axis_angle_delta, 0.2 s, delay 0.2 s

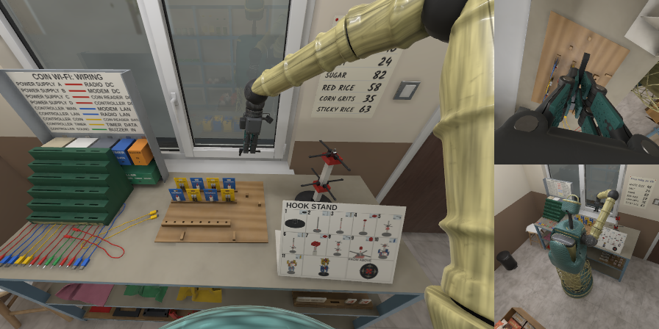R 772 0 341, -4 10 -99, -99 -12 3, 7. Base. Camera 136 1 772, 78 1 -63, 1 -100 0

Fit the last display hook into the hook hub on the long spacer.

position: -0.6 -12.6 0.9; rotation: -0.87 0.17 0.47 4.1; gripper: 0.0
base: 0.0 0.0 0.0
